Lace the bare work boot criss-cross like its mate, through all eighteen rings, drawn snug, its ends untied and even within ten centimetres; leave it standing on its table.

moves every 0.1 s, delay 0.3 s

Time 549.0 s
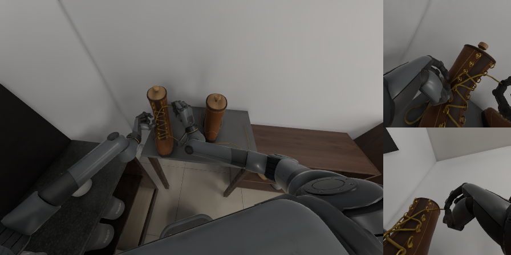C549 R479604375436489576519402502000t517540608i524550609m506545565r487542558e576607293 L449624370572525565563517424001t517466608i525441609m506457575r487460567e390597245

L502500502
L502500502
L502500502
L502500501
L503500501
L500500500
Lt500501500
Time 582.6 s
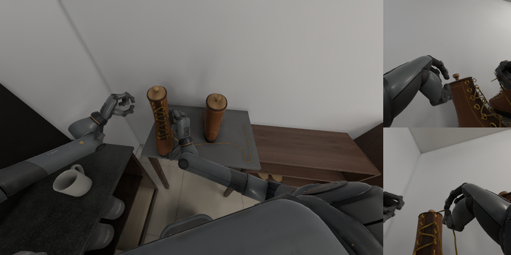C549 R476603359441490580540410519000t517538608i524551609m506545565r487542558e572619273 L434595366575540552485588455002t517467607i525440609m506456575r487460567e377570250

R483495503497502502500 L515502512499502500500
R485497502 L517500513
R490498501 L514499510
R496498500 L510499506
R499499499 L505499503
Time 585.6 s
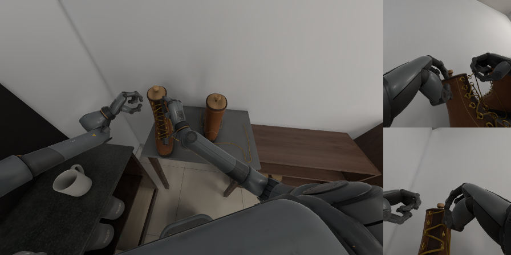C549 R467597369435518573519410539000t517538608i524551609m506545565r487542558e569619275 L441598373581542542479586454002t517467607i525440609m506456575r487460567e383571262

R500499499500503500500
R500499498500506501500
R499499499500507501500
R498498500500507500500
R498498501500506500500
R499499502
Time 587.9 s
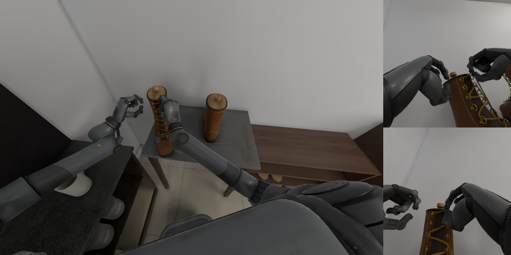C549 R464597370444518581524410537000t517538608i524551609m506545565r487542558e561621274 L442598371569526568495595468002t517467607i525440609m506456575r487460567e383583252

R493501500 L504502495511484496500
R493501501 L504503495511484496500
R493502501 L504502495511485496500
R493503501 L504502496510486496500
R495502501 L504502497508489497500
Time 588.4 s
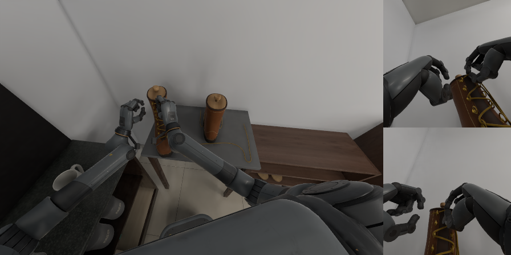C549 R461598370444518581524410536000t517538608i524551609m506545565r487542558e559621275 L443598368547505588510599489002t517467607i525440609m506456575r487460567e392601244

R497500500 L502502498506492498500e513508503
R498500500 L501500499504495498500
L501500500502498499500
hold
hold
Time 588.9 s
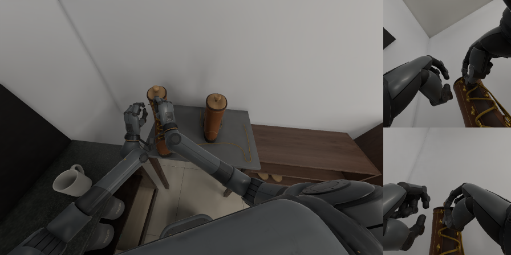C549 R458599371444518581524410537000t517538608i524551609m506545565r487542558e556621276 L444599367527489596516599507002t517467607i525440609m506456575r487460567e404611242

hold
L503500501501503499500i500501500
L506500503501505499500t501497499i500503499m500500498r500500498
L509500506501507498500t500499500i500501500m500499500r500499500
L511500508502508498500t501497499i500502499m500500498r500500499
L510499510502506499500t500501501i500499501m500500501r500500501
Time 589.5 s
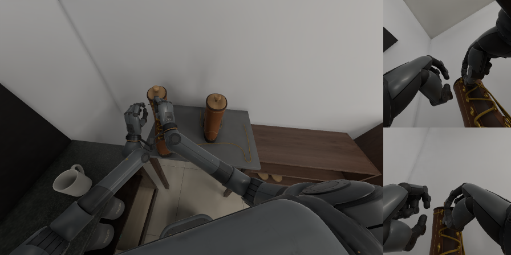C549 R458599371444518581524410537000t517538608i524551609m506545565r487542558e556621277 L445599367528487595517598508002t517467607i525440609m506456575r487460567e405611243

L507498510
L504499507500501500500
L502500504
L500500502
hold
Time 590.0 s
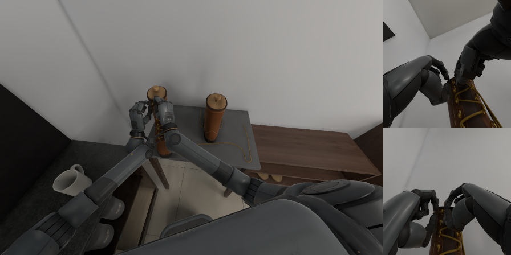C549 R458599371444518581524410537000t517538608i524551609m506545565r487542558e556621276 L450599371537484591520598509000t518466607i525442609m506456574r487460566e406609251

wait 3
Lt500497500i500503500
Lt500495500i500505500
hold
Lt500496500i500505500
Lt500497500i500505500
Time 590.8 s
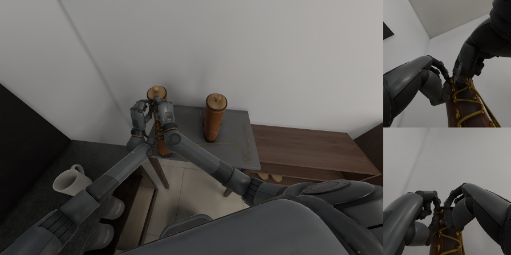C549 R458599371444518581524410537000t517538608i524551609m506545565r487542558e556621276 L450599373538484591520598509001t518466608i525442609m506456575r487460566e407609252

Lt500496500i500505499
Li500506498
Lt500495499
Lt500498498i500503498
Lt500496497i499505497m500500498r500500498
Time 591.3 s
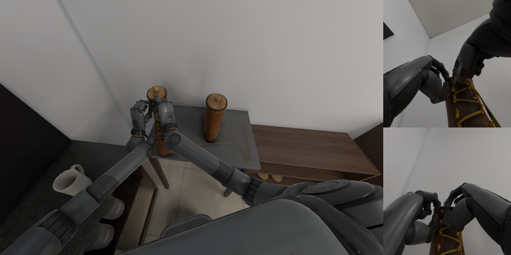C549 R458599371444518581524410537000t517538608i524551609m506545565r487542558e556621276 L450599372538484591520598509000t518461608i524448610m506456575r487460566e407609252

L500500500t501495497m500500497r500500497
hold
Lm500500497r500500497
Lm500500497r500500497
Lm500500497
L498500499m500500497r500500497
L497501499m500500497
L496501499m500500497r500499498
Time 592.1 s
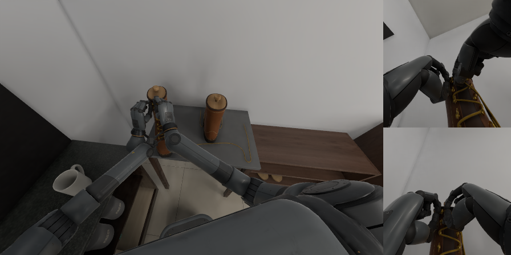C549 R458599371444518581524410537000t517538608i524551609m506545565r487542558e556621276 L450599373538484591520598509000t517460608i524449609m506456570r487460562e407609252

L496502499
Lm500499498r500499499
Lt500496498r500499499
hold
hold
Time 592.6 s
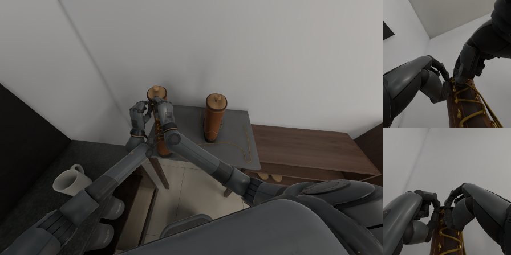C549 R458599371444518581524410537000t517538608i524551609m506545565r487542558e555621277 L450599372538484591520598509000t518460608i524449610m506456566r487459559e406609252

R500500500
hold
hold
hold
R500500500
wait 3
Rt501505497
Rt500503498i500499499m500499502r500499502
Rt500499499i500504500m500499507r500499505
Rt500497499i501507500m500499508r500499505
Ri500507500m500500507r500500506
Rr500499505 Li500505497
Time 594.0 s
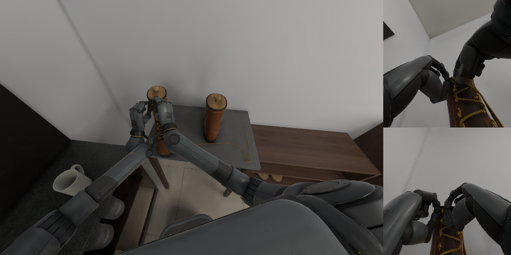C549 R458599371444518581524410536000t517538608i524551609m506545566r487542558e555621277 L449599372538484591520598509000t517460608i524449610m506455565r487458558e406609251

hold
hold
hold
R501499499
R502499497
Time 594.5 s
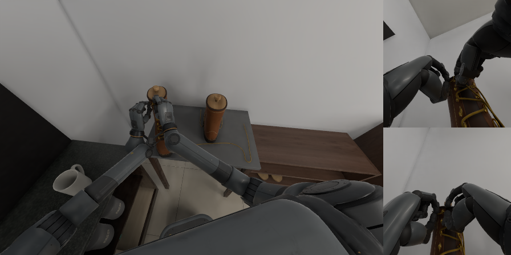C549 R458599371444518581524410537000t517535607i525558609m506544575r487540567e555621277 L449599372538484591520598509000t517460608i524449610m506455565r487458558e406609251

R504499494
R505499491t500498500i500502500 L498499499
R509500488 L495499497
R515503486 L492499495
R521506487 L489499494
R525508490 L486498494
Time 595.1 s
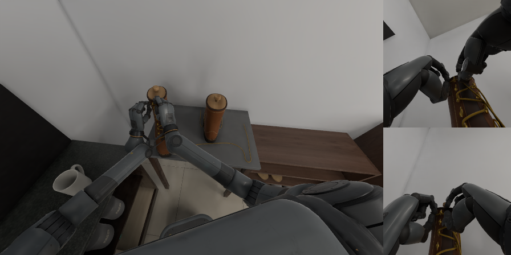C549 R460599368444518581524410537001t517534607i525559609m506544575r487540567e557622275 L448599372538484591520598509000t517460608i524449610m506455565r487458558e406609251

R524509493 L487497495
R520508495 L489497497
R513505497 L493499498
R506502498 L497500499
hold
